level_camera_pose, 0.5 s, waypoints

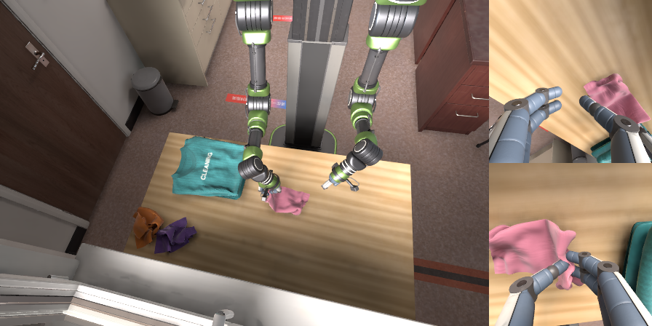R -26 1163 434, -5 100 2, -98 -5 21, 0, tips 0 -11 143, 12 2 146, -12 2 145. L 232 1110 436, -17 98 4, -83 -12 -54, 25, tips 0 22 145, 12 -21 146, -12 -20 147. Base. Camera 2022, -10 89 44, 99 11 0
R493791358495600502402495521000t500500500i500500500m500500500 L558778359483598504417488446025t500500500i500500500m500500500 B500500500

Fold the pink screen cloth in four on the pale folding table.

R495785358496600501402496521001t500527485i500479487m500478488 L558777359483598504417488446026 B501500500
